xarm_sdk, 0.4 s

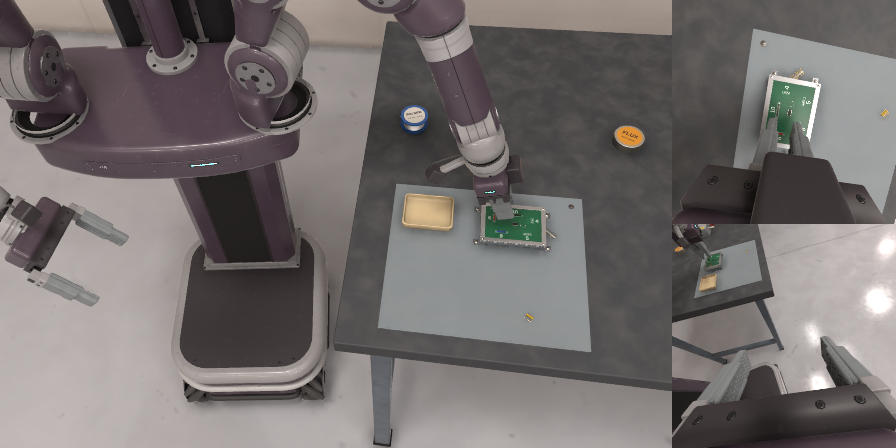R 329 -61 184, 17 73 -66, 97 -23 0, 94. L 157 565 58, 5 33 -94, 99 -15 0, 20. Camera 809 336 999, -55 -6 -83, 0 100 -6
right.set_servo_cartesian([329.0, -61.1, 183.5, 179.8, -48.5, 76.8])
right.set_gripper_position(850)
left.set_servo_cartesian([156.5, 565.2, 58.2, -179.7, -19.7, 81.1])
left.set_gripper_position(177)

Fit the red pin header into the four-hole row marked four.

right.set_servo_cartesian([329.1, -60.9, 183.5, 179.8, -48.6, 76.8])
left.set_servo_cartesian([155.2, 561.8, 38.4, -179.7, -19.7, 81.1])
